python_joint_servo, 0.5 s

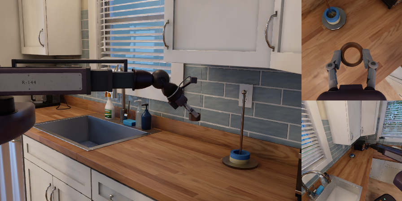R joints -10 56 61 0 -44 0, 774 134 270, 70 13 -70, 18 -98 -1, 39. Torso joints 820. Camera 609 -1057 531, 0 98 -17, 100 1 1
arm.servo_j([-0.182, 0.056, 0.061, 0.001, -0.773, 0.006])
arm.gripper.move(0.039)
torso.move(0.820)

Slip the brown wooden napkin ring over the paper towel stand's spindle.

arm.servo_j([-0.210, 0.070, 0.075, -0.002, -0.649, 0.007])
arm.gripper.move(0.029)
